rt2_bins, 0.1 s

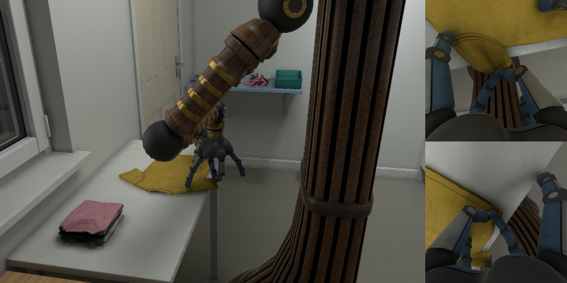R 375 -305 825, 0 0 -100, -93 36 0, 0, tips 0 -11 174, 116 0 177, 0 7 172, -116 0 177. L 307 -95 831, -1 -1 -100, 53 -85 0, 0, tips 0 10 176, 116 0 177, -1 -4 172, -115 0 177. Base. Camera 85 1178 1521, 17 -91 -38, -98 -18 -1

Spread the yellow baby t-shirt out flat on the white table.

0 128 128 129 128 128 128 255 128 128 128 128 128 128 128 128 128 128 128 128 128 128 130 128 128 128 255 128 128 128 128 128 128 128 128 128 128 128 128 128 128 128
